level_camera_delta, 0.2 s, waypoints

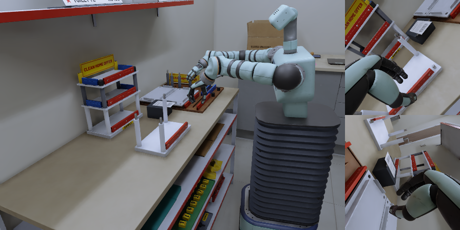R 92 473 1620, -54 84 6, -54 -29 -79, 22, tips 13 22 104, 18 56 105, 3 57 105. L 97 432 1126, 0 100 1, 86 0 -51, 31, tips 13 -18 104, 18 -61 105, 3 -62 106. Base. Camera 1507, -2 40 91, 100 5 0

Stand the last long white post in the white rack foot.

R501499498500500500499t500500500i500500500m500500500 L501500498500500500501t500499500i500500500m500500500 B489445475
